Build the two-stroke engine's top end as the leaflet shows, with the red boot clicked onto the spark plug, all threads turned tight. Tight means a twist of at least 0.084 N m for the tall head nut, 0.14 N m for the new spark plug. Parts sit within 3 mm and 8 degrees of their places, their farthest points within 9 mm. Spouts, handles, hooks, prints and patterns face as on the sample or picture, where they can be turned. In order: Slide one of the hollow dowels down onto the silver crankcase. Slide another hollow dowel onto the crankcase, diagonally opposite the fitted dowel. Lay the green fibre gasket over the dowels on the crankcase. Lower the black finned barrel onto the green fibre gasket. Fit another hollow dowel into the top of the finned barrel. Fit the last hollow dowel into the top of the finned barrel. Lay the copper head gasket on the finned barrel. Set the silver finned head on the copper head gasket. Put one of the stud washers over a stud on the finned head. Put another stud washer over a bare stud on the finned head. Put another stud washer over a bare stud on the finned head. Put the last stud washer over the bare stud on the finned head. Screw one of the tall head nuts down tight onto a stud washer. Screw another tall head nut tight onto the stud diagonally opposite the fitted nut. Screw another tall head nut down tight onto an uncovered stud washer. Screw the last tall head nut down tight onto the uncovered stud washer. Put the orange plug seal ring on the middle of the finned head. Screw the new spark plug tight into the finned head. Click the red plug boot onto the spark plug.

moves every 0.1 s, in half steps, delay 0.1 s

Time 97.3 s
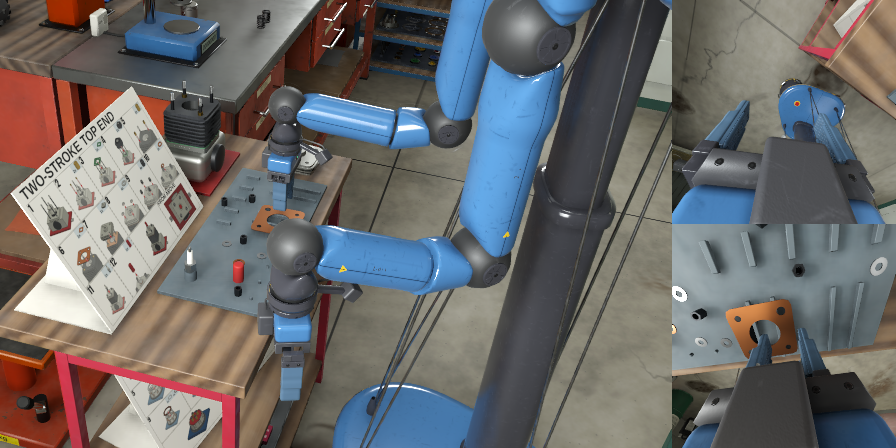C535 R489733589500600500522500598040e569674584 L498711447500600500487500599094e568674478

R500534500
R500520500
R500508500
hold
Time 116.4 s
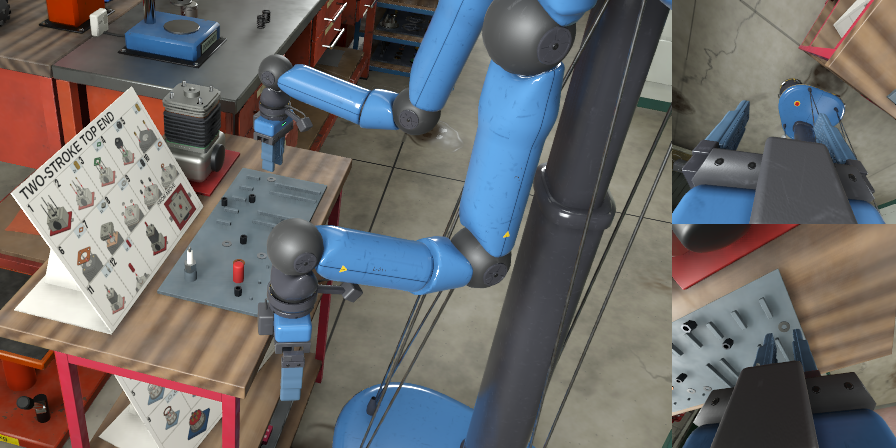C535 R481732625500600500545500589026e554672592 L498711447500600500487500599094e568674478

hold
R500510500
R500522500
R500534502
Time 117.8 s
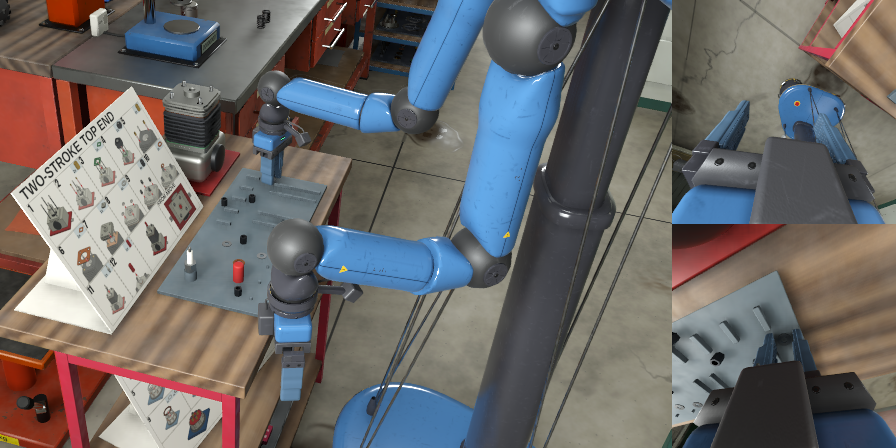C535 R481741626500600500545500589026e553672593 L498711447500600500487500599094e568674478

hold
R502504500
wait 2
R500490500
R496472500
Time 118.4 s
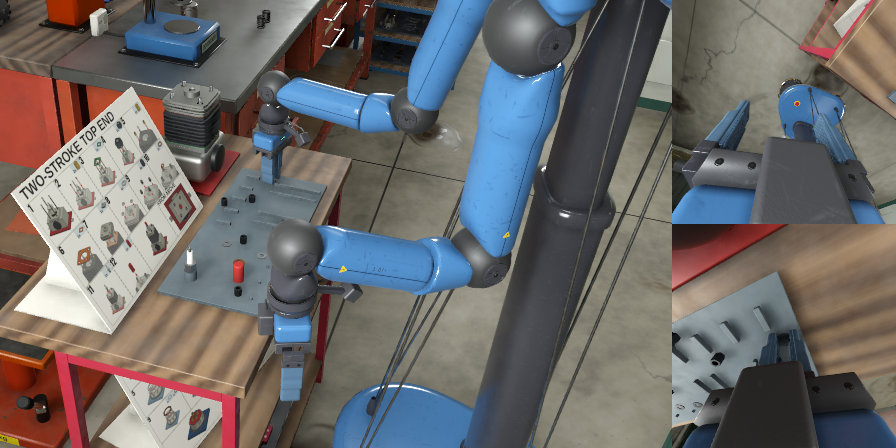C535 R481741626500600500545500589017e553672593 L498711447500600500487500599094e568674478

R478448500500498500500
R462430498500496500500
R454418499500496498500
R450414499500496500500
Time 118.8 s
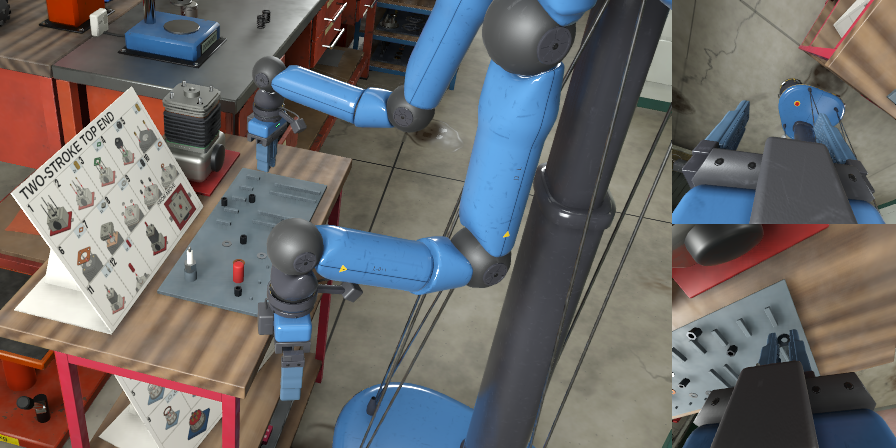C535 R477731626500600500544500590017e550671594 L498711447500600500487500599094e568674478

R448412499500496500500
R448412499500496500500
R448412499500496500500
R448412499500496502500
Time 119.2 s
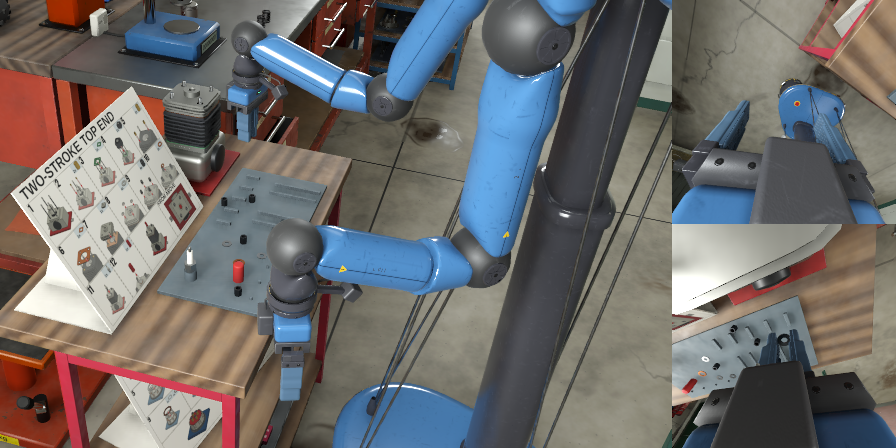C535 R465711626500600501541500591017e539667597 L498711447500600500487500599094e568674478

R444414500503494510500
R438420501506494515500
R434442501503496508500
R434470499498496496500
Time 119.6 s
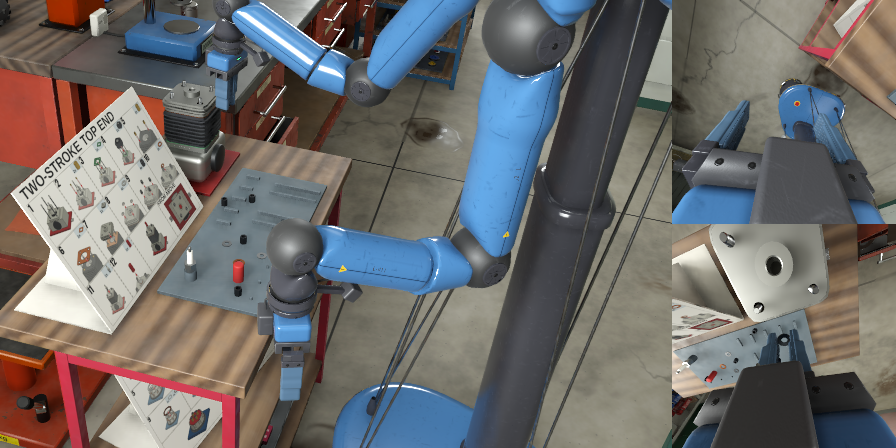C535 R452693626493600503537500593017e527662599 L498711447500600500487500599094e568674478

R447492497495498490500
R466504500497498488500
R484504500
hold
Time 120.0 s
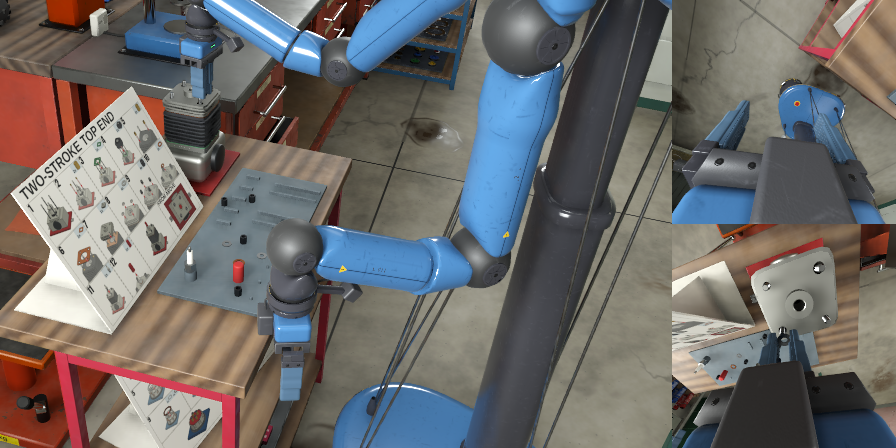C535 R441690625500600500535500594017e515653602 L498711447500600500487500599094e568674478

hold
hold
hold
R500506500498500500500
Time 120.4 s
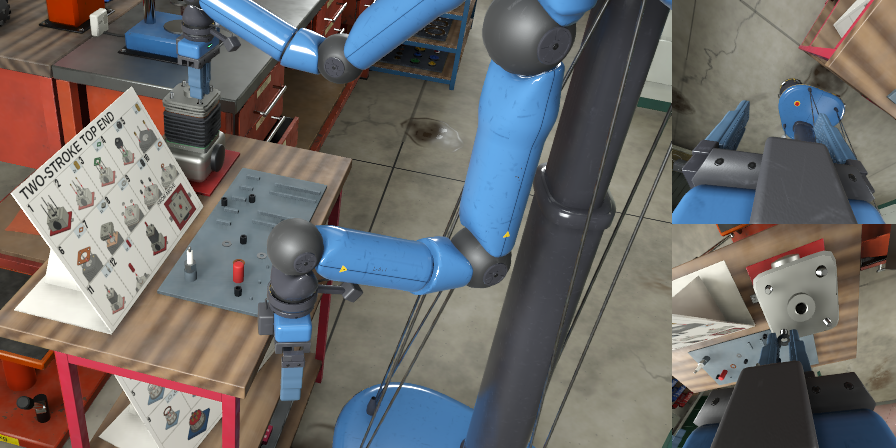C535 R441689625500600500535500594017e514652602 L498711447500600500487500599094e568674478

R500510500
R500510500
R500508500
R502510500
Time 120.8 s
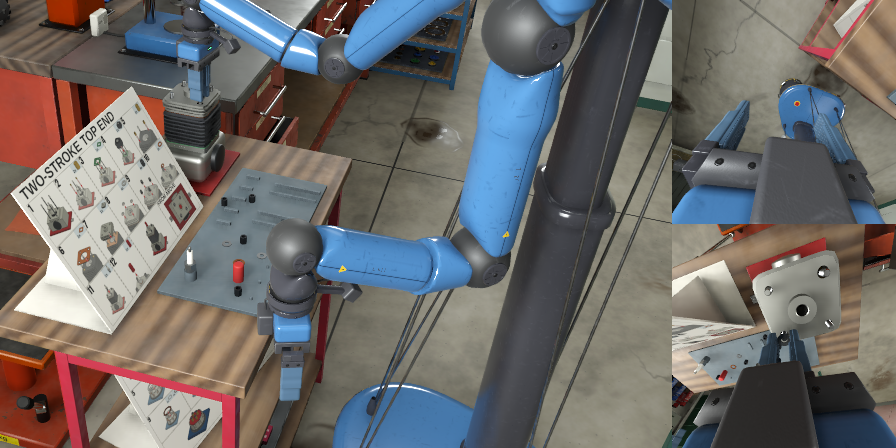C535 R440691625500600500535500594017e515652602 L498711447500600500487500599094e568674478

R502512500
R500514500
R500512500
R500508500
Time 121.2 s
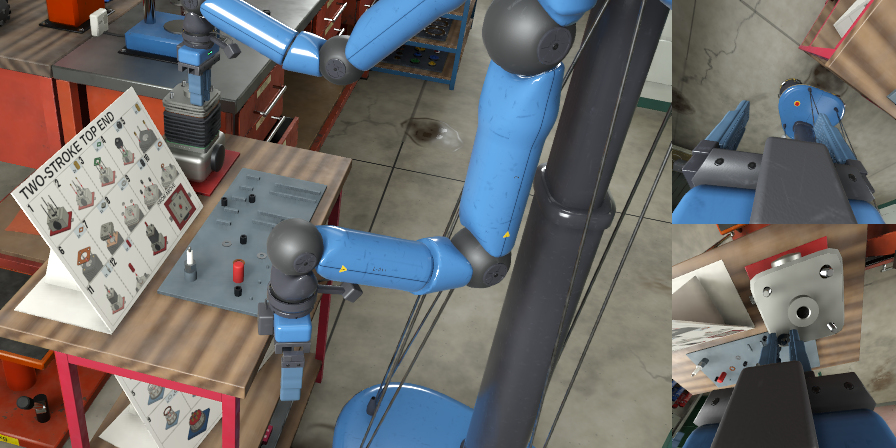C535 R441694625500600500535500594017e515653602 L498711447500600500487500599094e568674478

hold
hold
R500500500
hold
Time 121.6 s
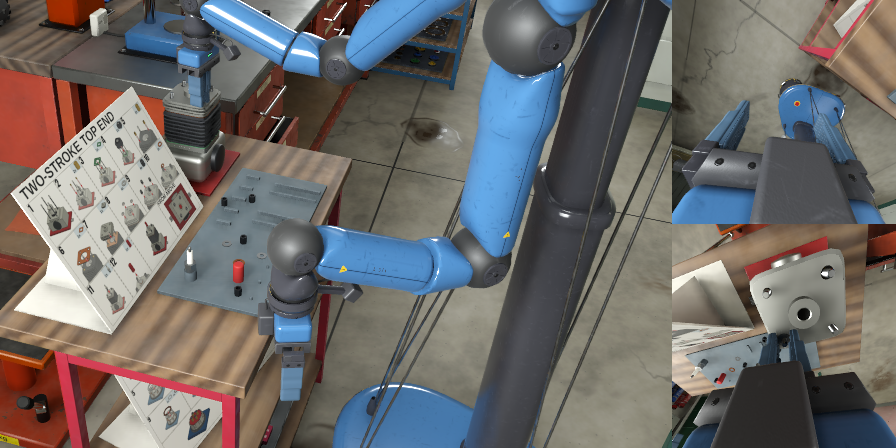C535 R441694625500600500535500594017e515653602 L498711447500600500487500599094e568674478

hold
hold
R500500500500500500510
R500500500500500500506
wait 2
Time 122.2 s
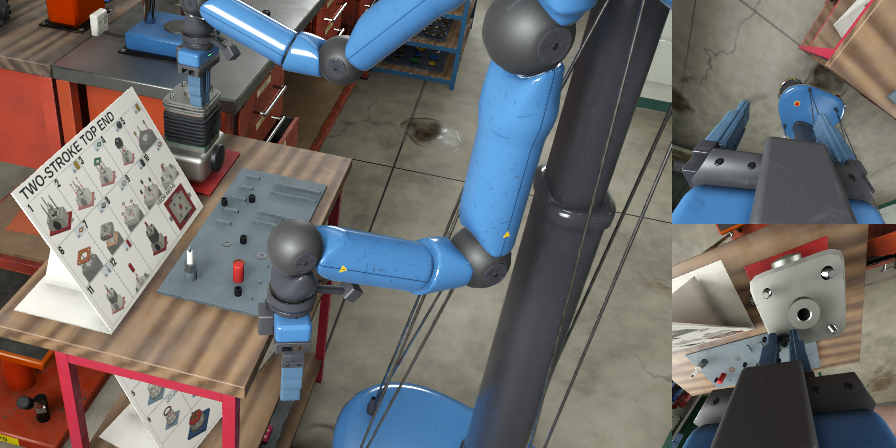C535 R440694625500600500535500594017e515653602 L498711447500600500487500599094e568674478

hold
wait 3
R502484500
R502470496500500502503
R507468471503494510500
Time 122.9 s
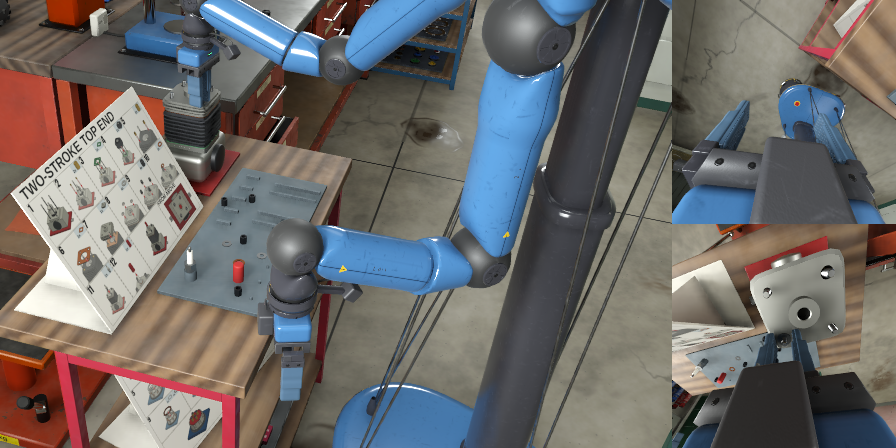C535 R441693625500600500535500594023e515653602 L498711447500600500487500599094e568674478

R516478442503486514500
R526508423503482508500
R531538414500480496500
R533558414499480490500
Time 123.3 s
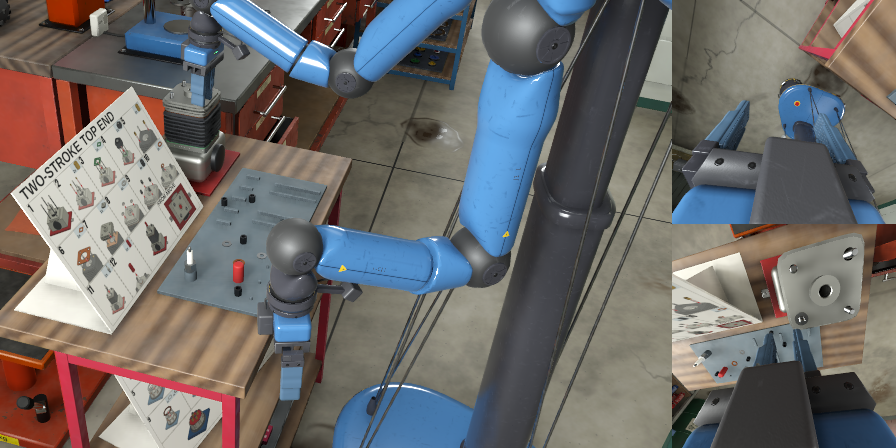C535 R444690614493600501527501596026e521658596 L498711447500600500487500599094e568674478

R529564416499480488500
R528566419497480492500
R528566421498480498500
R530566418500482500500
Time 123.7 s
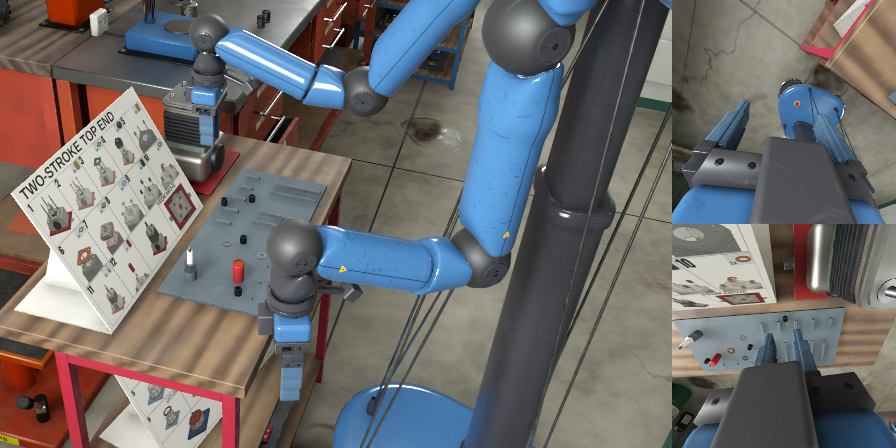C535 R450703596500600500512500599026e528663588 L498711447500600500487500599094e568674478

R530564418500482500500
R530564418500482500500
R528564421500482500500
R524562425498482500500
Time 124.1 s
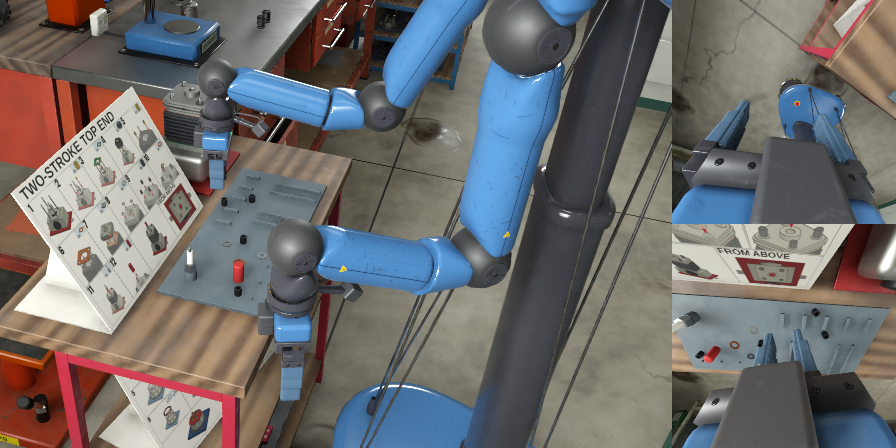C535 R457718578500600501497499600026e536667582 L498711447500600500487500599094e568674478

R523556433498482500500
R519540450500488500500
R513524466500492500500
R504512483
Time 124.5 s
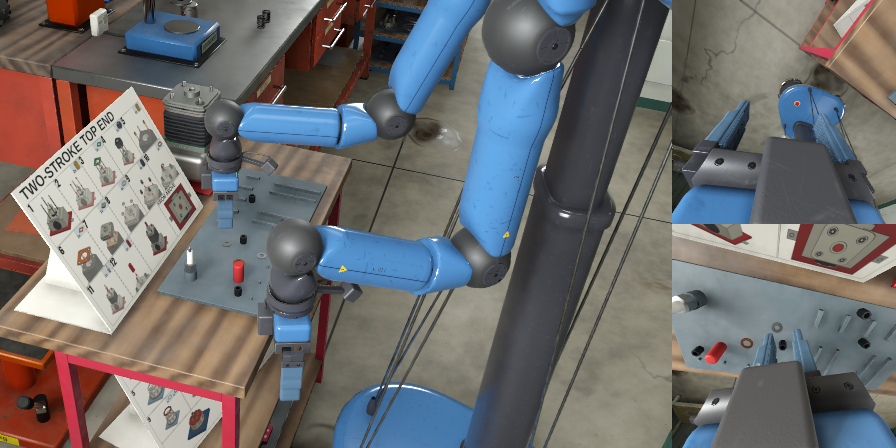C535 R462730563500600501485499599026e540669578 L498711447500600500487500599094e568674478

R502504496
hold
hold
hold
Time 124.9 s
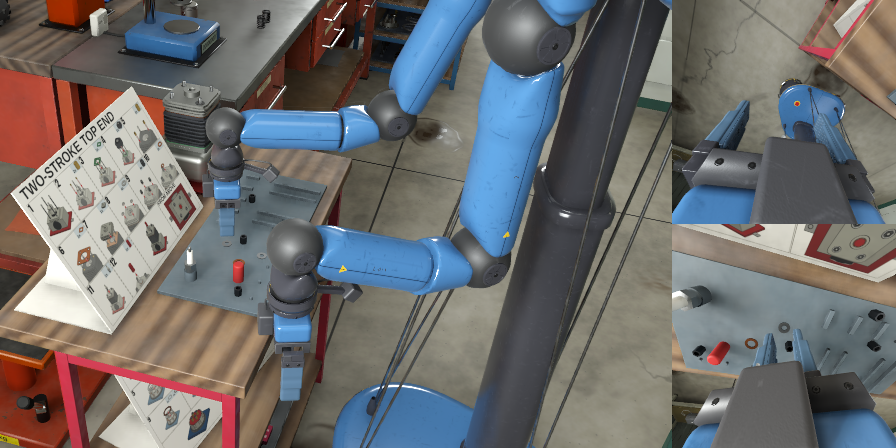C535 R462732561500600500484500599026e540669578 L498711447500600500487500599094e568674478

hold
hold
R500510500
R500524500
R500534502
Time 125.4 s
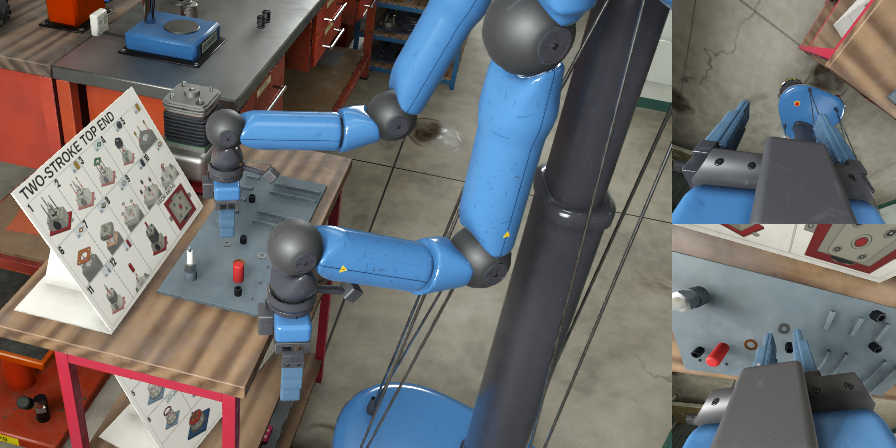C535 R462733561500600500484500599026e540669578 L498711447500600500487500599094e568674478

R500538502
R500532500
R500520500
R500508500
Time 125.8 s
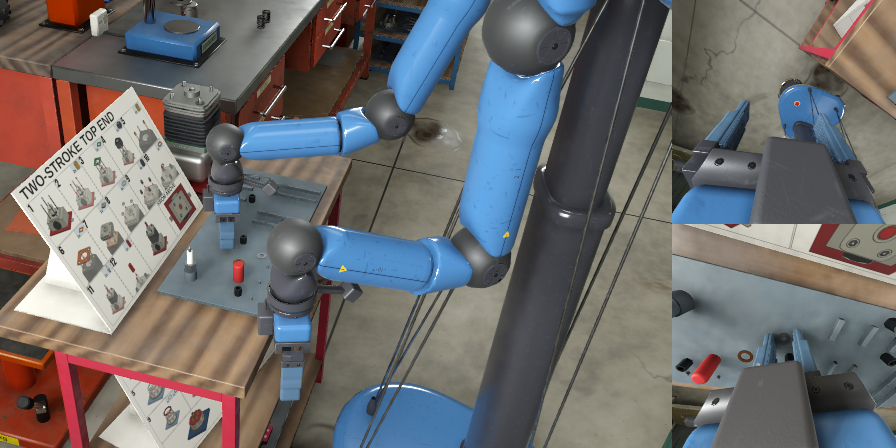C535 R462741561500600500484500599026e539668578 L498711447500600500487500599094e568674478

hold
hold
R500504500500500500474
hold
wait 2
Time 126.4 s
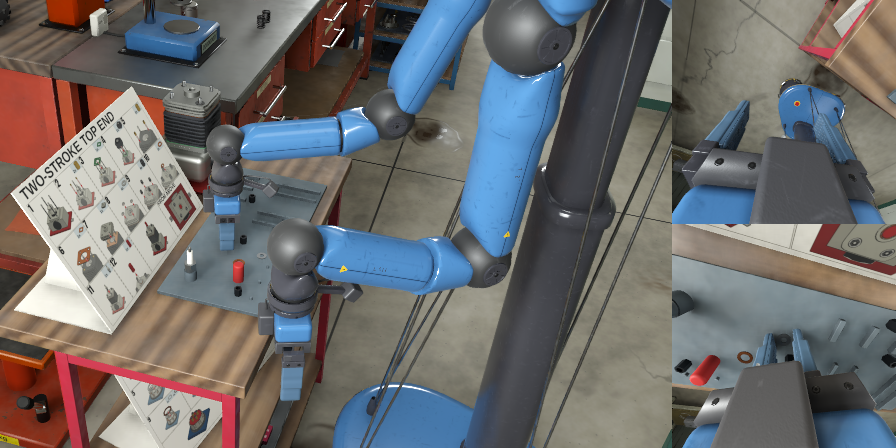C535 R462741561500600500484500599026e539668578 L498711447500600500487500599094e568674478

hold
hold
hold
hold
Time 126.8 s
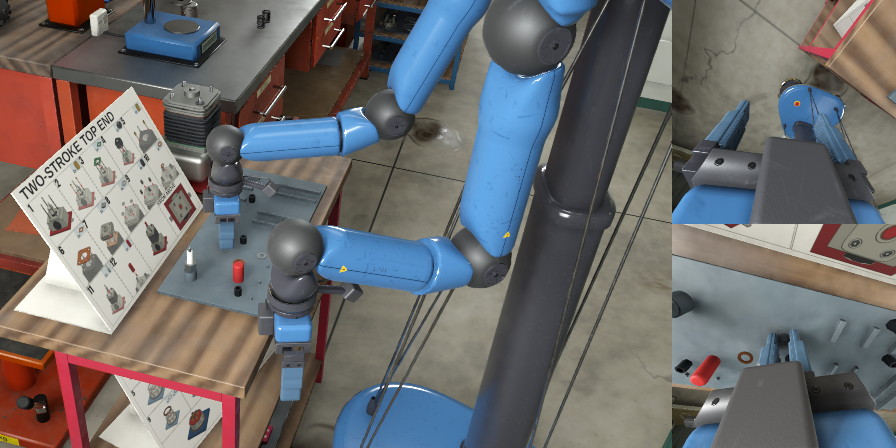C535 R462741561500600500484500599018e539668578 L498711447500600500487500599094e568674478

R500490504
R495474511500502500500
R481456532500508500500
R469446553500512500500
R463440566500516500500
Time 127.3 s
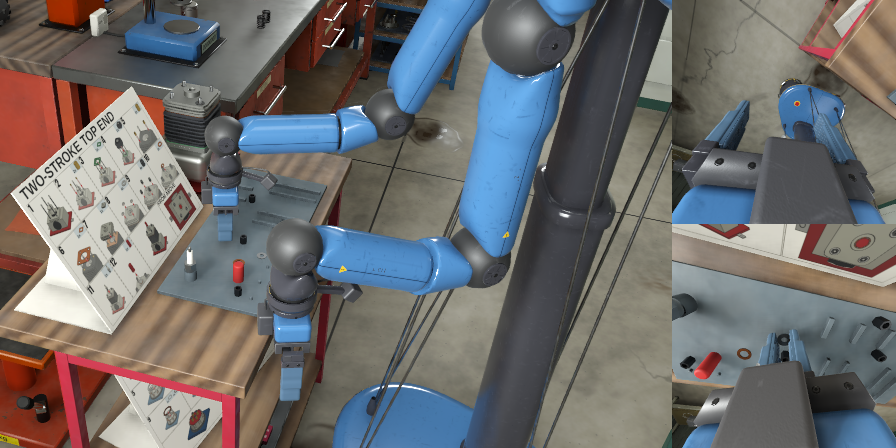C535 R460736565500600500486500599017e539668579 L498711447500600500487500599094e568674478

R461436572500516500500
R460436575500516500500
R459436573502516500500
R459436573502516500500
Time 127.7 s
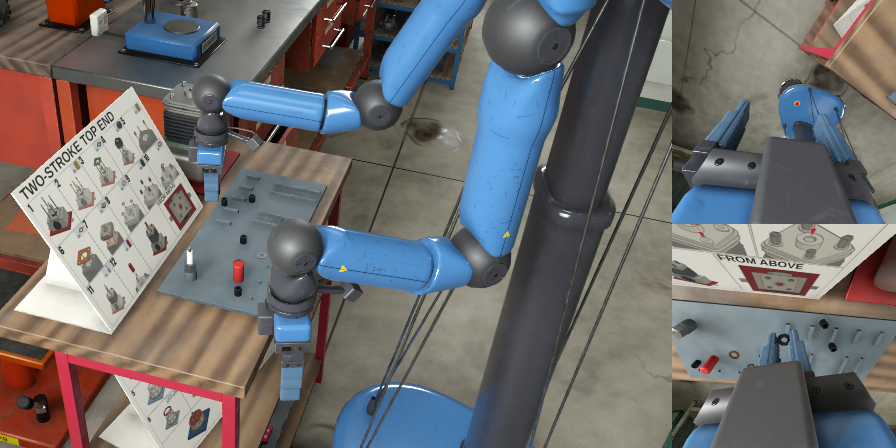C535 R452722580500600499498501600017e532666583 L498711447500600500487500599094e568674478

R459436573500518500500
R459436573500518500500
R459436573500516500500
R459436573502516500500
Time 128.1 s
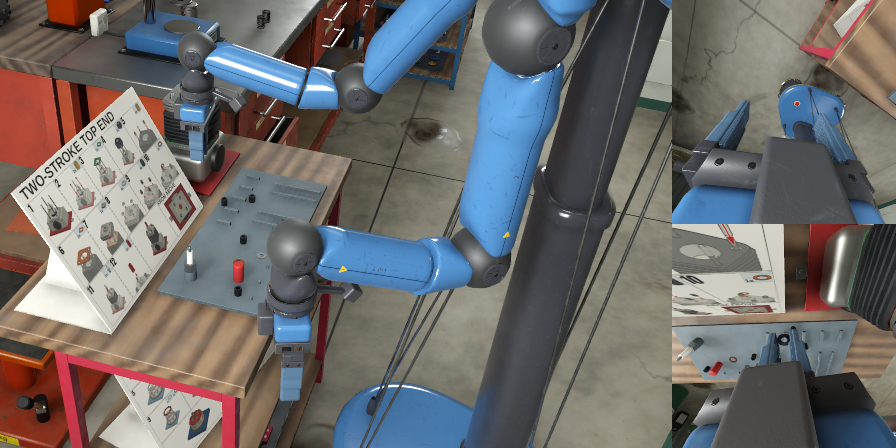C535 R443708596500600500511500599017e522660589 L498711447500600500487500599094e568674478

R459438573502516500500
R459438573500518500500
R458442575500518500500
R458462575500516500500
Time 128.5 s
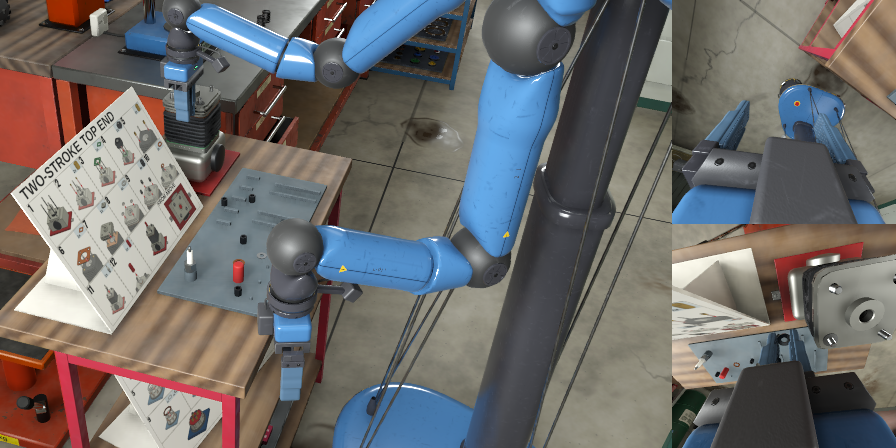C535 R434694613500600500524500597017e511650597 L498711447500600500487500599094e568674478

R461482570500514500500
R471496553500510500500
R481504534502506502500
R492504517
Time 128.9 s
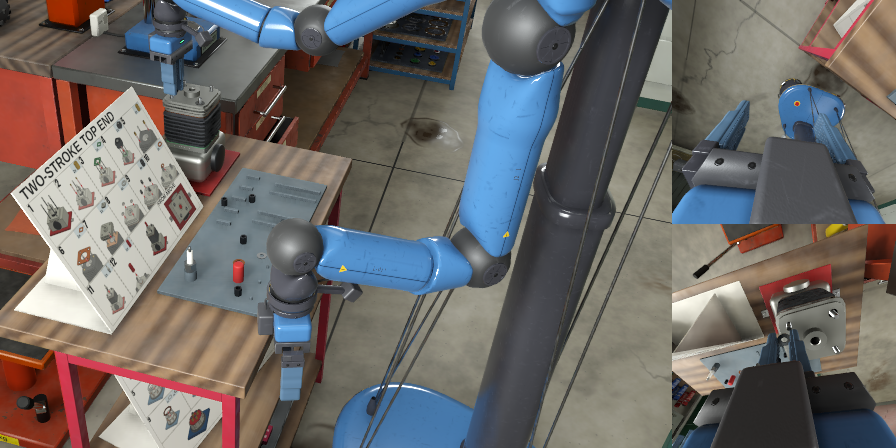C535 R426689627501600499534500594017e502638605 L498711447500600500487500599094e568674478

hold
R500500498
hold
hold
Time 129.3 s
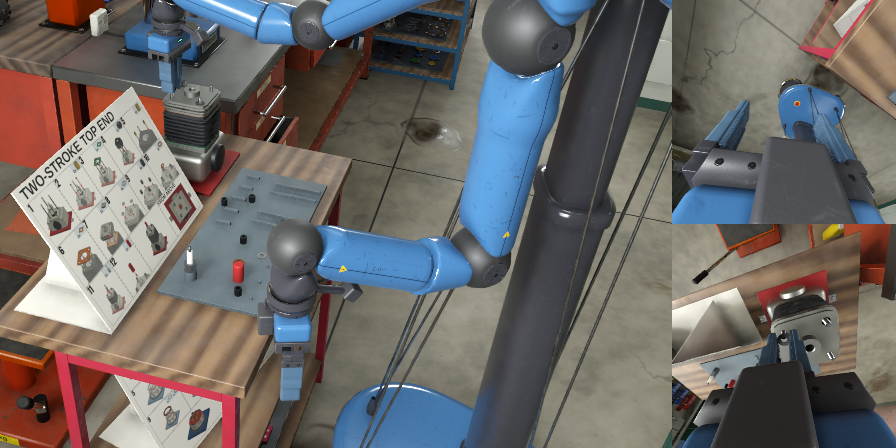C535 R425690629500600500535500594017e501637606 L498711447500600500487500599094e568674478

R500502500498500500500
R502506500
R502508500
R500510498
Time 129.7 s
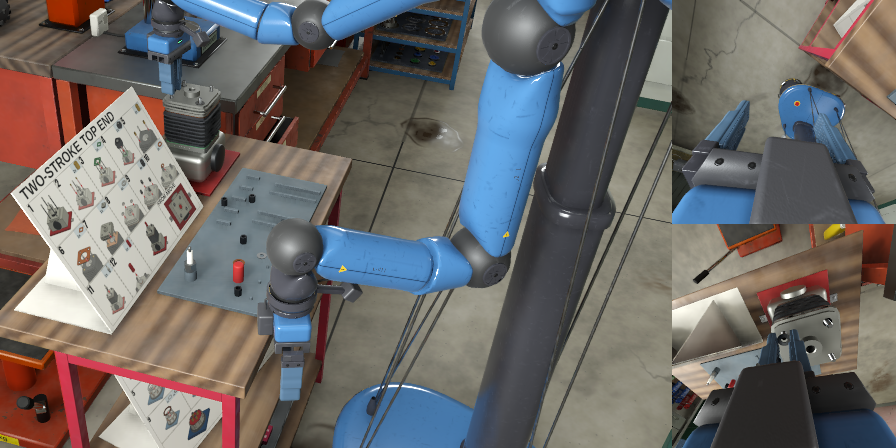C535 R425690629500600500535500594017e501637606 L498711447500600500487500599094e568674478

R500512498
R500514500
R500514500
R500510500
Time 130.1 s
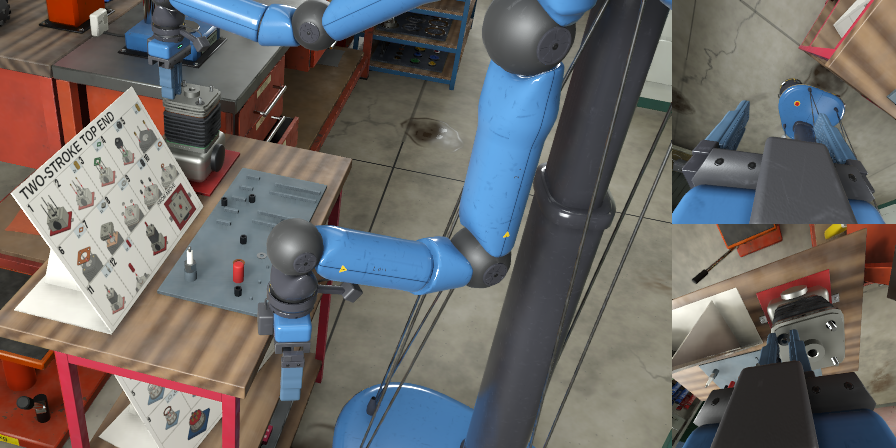C535 R425693629500600500535500594017e501637606 L498711447500600500487500599094e568674478

R502506500
hold
hold
hold
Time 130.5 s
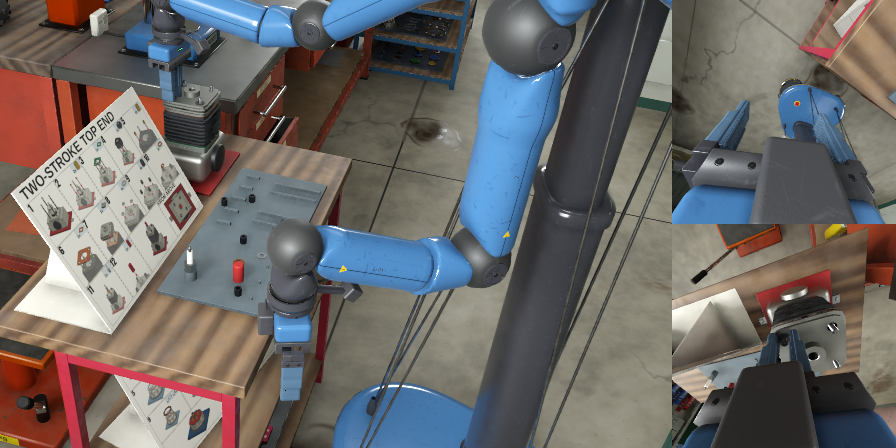C535 R425694629500600500535500594017e501637606 L498711447500600500487500599094e568674478

R500502500500500500510
R500502500500500500506
hold
hold
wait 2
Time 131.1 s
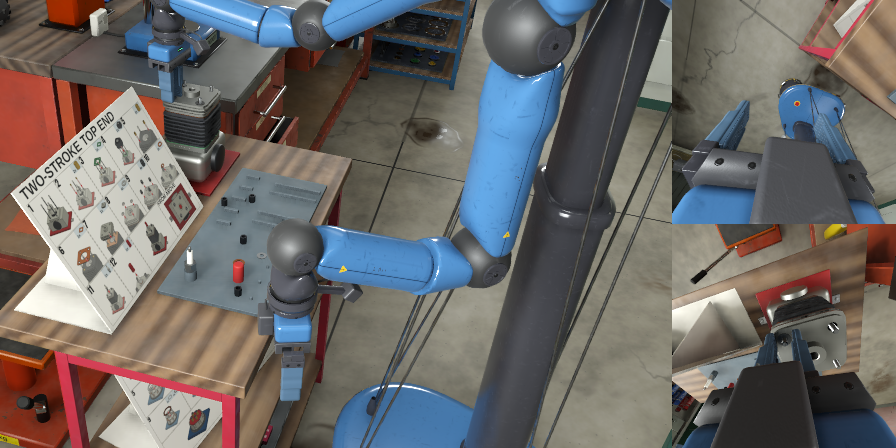C535 R425694629500600500535500594023e501637606 L498711447500600500487500599094e568674478

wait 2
R500486500
R504470496500500500503
R518464476500494500500
R537470450500486500500
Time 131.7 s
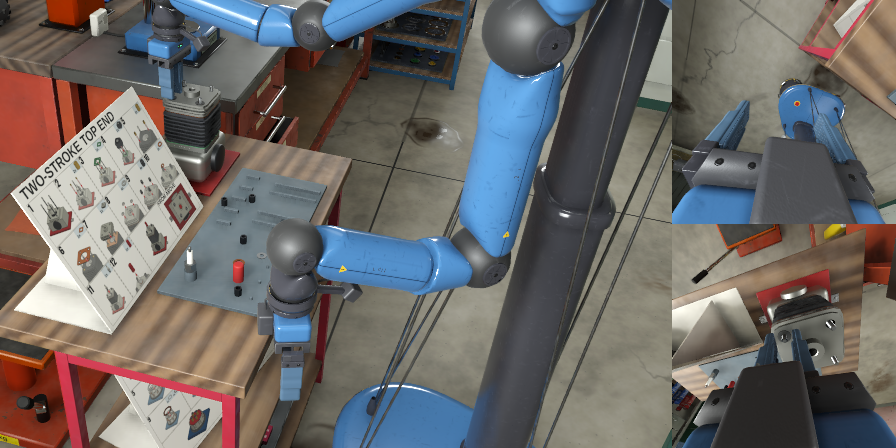C535 R425691629500600500535500594023e501638606 L498711447500600500487500599094e568674478

R555488430500482500500
R564506417500482500500
R563526415500482500500
R560542419500482500500
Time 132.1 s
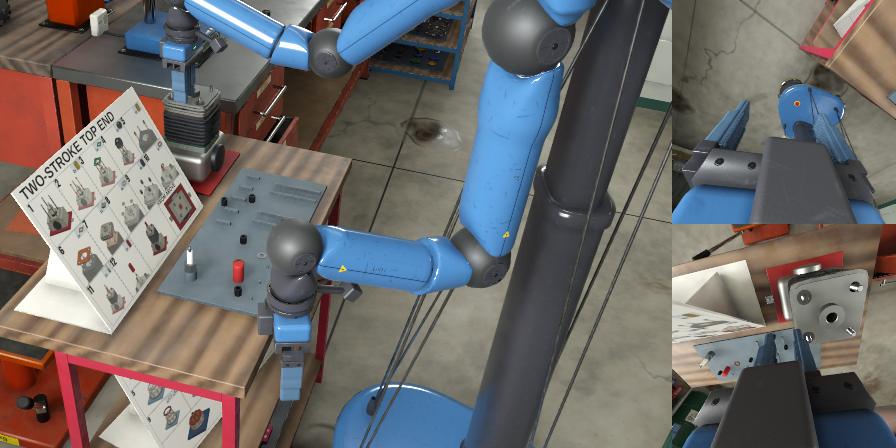C535 R435688615499600500524500597026e511650598 L498711447500600500487500599094e568674478

R558552423500482500500
R558554423498482498500
R556554424498482496500
R556556424500482498500
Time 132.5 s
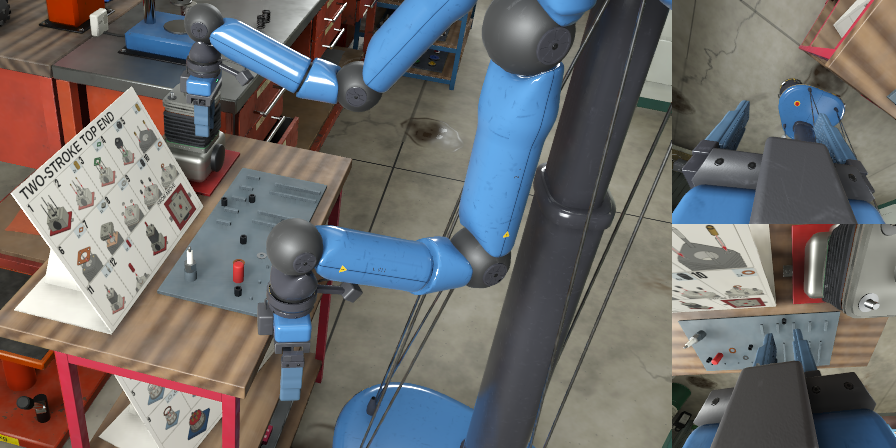C535 R448699598499600500510500599026e525662589 L498711447500600500487500599094e568674478

R557556426500482500500
R557554426500482500500
R555554426500482500500
R555556426500482500500
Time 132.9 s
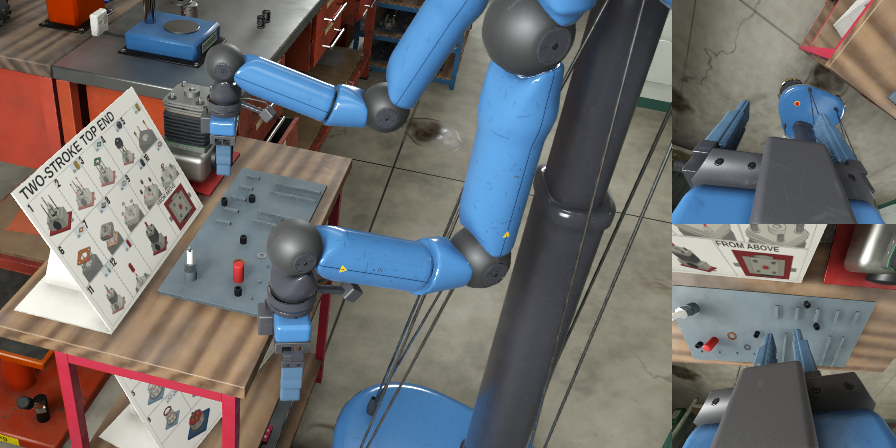C535 R460711581500600500496500600026e539668583 L498711447500600500487500599094e568674478

R557556426498482498500
R557554426498482498500
R553550430500484500500
R546546437500486500500
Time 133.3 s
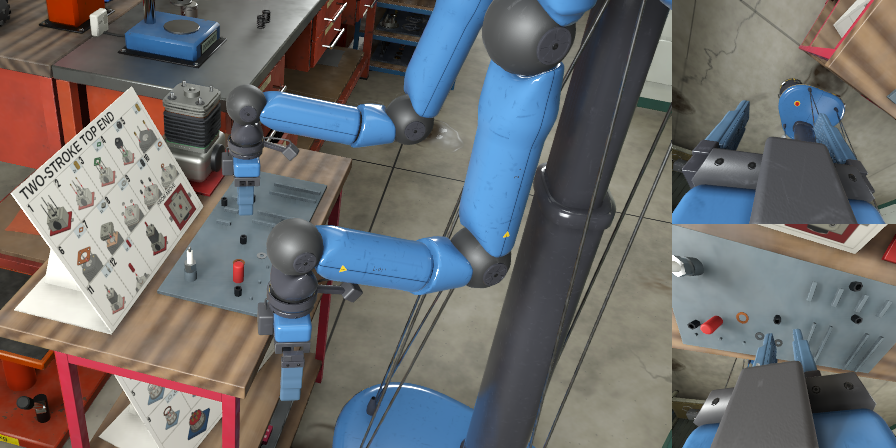C535 R473723564500600500482500598026e551672580 L498711447500600500487500599094e568674478

R535536452498488500500
R523522469498492500500
R511510487
hold
